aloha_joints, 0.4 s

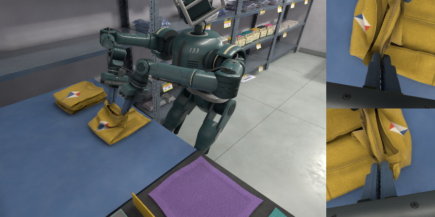R joints 102 34 -93 105 81 -72 -14, 515 -63 901, 41 22 -89, 91 -9 40, 3. L joints 102 30 -94 103 -99 71 -11, 515 40 901, 41 -22 -89, -91 -9 -39, 4. Torso joints 247. Base. Camera 905 697 1416, -56 -61 -56, -73 68 0
[1.788, 0.521, -1.634, 1.794, -1.724, 1.236, -0.198, 0.03, 1.772, 0.590, -1.615, 1.830, 1.412, -1.250, -0.237, 0.03, 0.247, 0.000, 0.000, 0.000]

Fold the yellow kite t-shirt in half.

[1.789, 0.528, -1.640, 1.820, -1.750, 1.229, -0.175, 0.00, 1.773, 0.595, -1.621, 1.856, 1.383, -1.246, -0.204, 0.00, 0.247, 0.000, 0.000, 0.000]
